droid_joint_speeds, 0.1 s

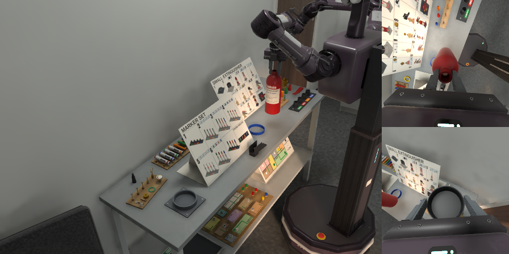R joints 130 60 -119 101 -50 21 -84, 594 -219 371, 45 46 -77, 71 -70 -1, 91. L joints 144 37 -118 126 -70 37 110, 375 123 330, -1 0 -100, -91 -42 1, 31. Torso joints 726. Base. Camera -690 1446 1084, 68 -49 -54, -61 -79 -7

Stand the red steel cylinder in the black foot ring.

[0.00, 0.01, 0.00, 0.00, 0.00, 0.00, 0.00, 0.26, -0.01, -0.04, 0.01, -0.02, -0.01, 0.01, 0.01, 1.00, 0.000, -0.060, 0.197, 0.37]
